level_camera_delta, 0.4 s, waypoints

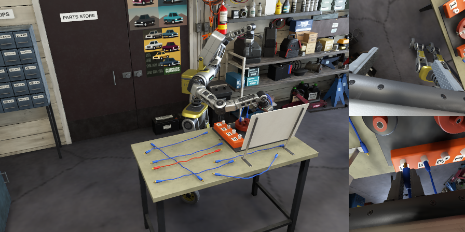R 650 957 1835, 39 89 25, -45 -6 89, 15. L 618 631 2414, 0 100 0, -42 0 -91, 110. Base. Camera 1151, -2 45 89, 100 4 0

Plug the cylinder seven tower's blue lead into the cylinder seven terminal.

R571537523501496480485 L500500500500500500500 B500500500
